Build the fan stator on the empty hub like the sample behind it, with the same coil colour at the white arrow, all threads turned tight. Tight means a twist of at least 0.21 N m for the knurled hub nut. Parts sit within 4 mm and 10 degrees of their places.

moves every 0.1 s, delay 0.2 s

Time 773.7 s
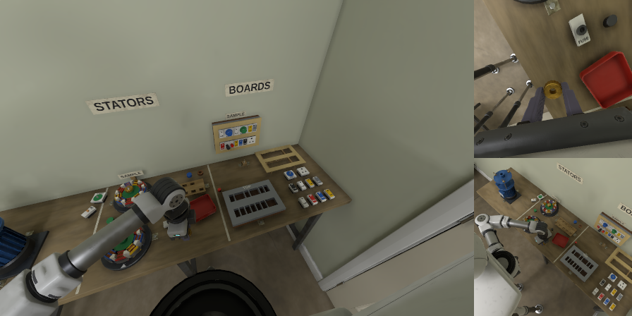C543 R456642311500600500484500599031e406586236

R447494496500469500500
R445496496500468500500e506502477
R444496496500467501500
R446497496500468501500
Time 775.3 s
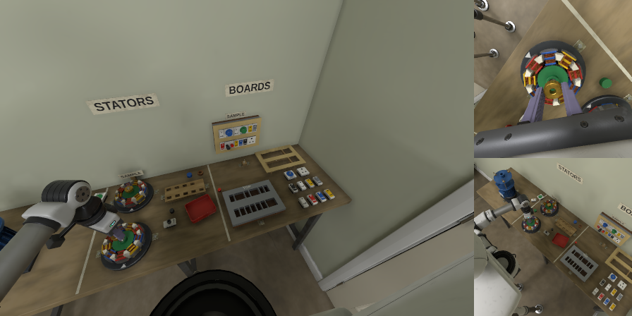C543 R402639306499600500404499528031e411584217

R500509500
R500509500
R500507500
R500504500
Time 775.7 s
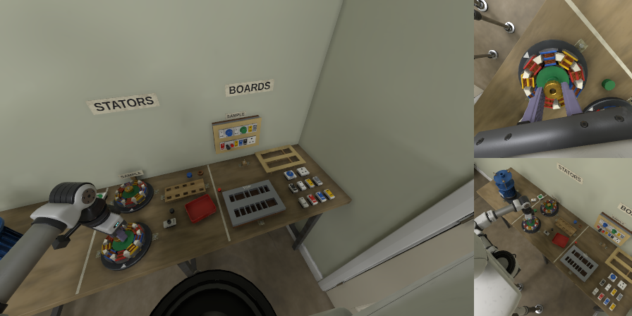C543 R402642307499600499404499528031e410585218

hold
hold
R501502500500515500500
R501502500500531500500
R501502500500544500500e500498500
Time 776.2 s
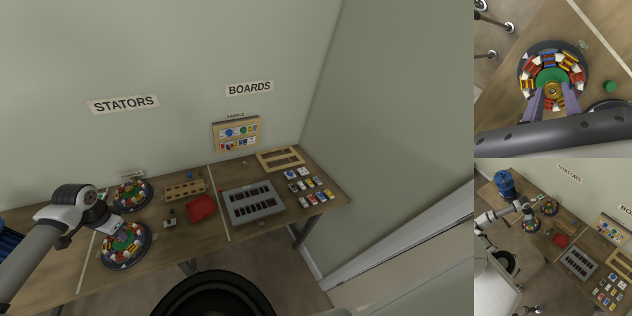C543 R402643307499600499404499528031e410586218

R501502500500553500500
R501502500500558500500
R501502500499559500500
R501502500499559500500e500498500
